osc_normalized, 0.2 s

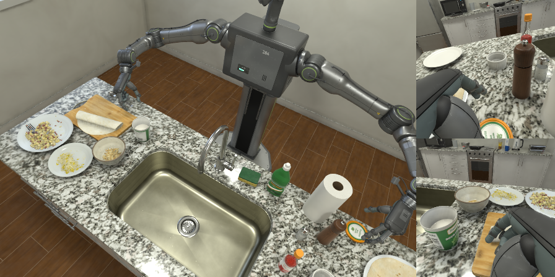R 572 -467 104, 3 52 -85, 99 -10 -2, 44, tips 18 14 144, 18 100 148, 8 52 89, -12 48 79, -25 47 71. L 519 762 96, 7 -40 -92, -99 -17 0, 114, tips 18 12 147, 28 -122 149, 8 -124 149, -12 -48 78, -25 -46 71. Camera 1261 377 1090, -57 -30 -77, -54 84 7

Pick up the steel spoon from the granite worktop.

[-0.115, -0.152, -0.037, -0.188, 0.057, 0.059, 0.41, 0.007, 0.022, -0.042, 0.001, -0.036, -0.057, 0.000, 0.000, 0.000, 0.000, 0.000, 0.000, 0.000, 0.000, 0.000, 0.003, 0.000, -0.001, 0.000, 0.000, 0.000, -1.00, 0.000, 0.000, 0.000, 0.000, 0.000, 0.000, 0.000, 0.000, 0.000, 0.000, 0.000, 0.000, 0.000, 0.000, 0.000]
